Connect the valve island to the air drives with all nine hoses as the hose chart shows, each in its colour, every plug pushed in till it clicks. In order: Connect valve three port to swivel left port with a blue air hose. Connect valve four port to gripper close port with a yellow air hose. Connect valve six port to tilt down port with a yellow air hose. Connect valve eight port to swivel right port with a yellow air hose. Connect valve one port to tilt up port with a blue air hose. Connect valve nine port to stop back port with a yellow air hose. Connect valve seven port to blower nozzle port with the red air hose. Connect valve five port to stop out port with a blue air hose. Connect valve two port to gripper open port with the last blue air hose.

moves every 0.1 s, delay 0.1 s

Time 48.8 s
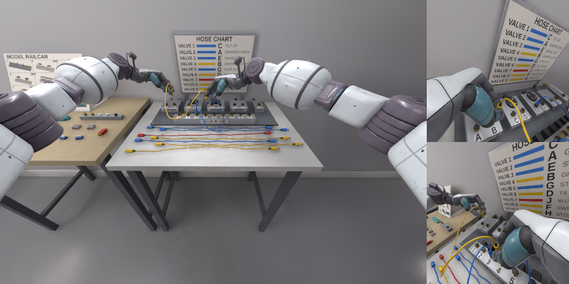C540 R493573418433569473462500593000t521545652i524572654m509556578e606543317 L438571447571569487483500401000t521456652i525429654m509444578e390541316 E500540

R499514502t504507498i501494498 L501513502t507480492
R499507500i500493498
L500501499
Rt499509498i501491498
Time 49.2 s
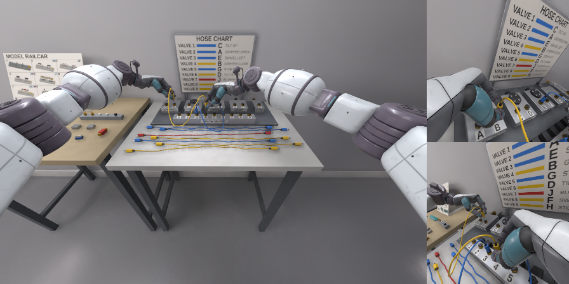C540 R493580419433569473463499593000t523544652i524573654m509556578e605547317 L438577448571569487483500401000t523456652i525429654m509444578e392544316 E500540

hold
hold
hold
hold
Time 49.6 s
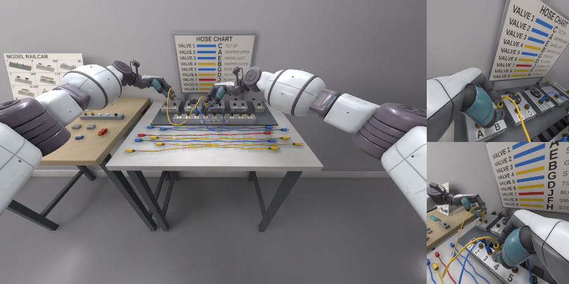C540 R493580419433569473463499593000t520544653i524573655m509556578e605547317 L438577448571569488483500401000t523456652i525429654m509444578e391544316 E500540

hold
hold
Lt504480493
hold
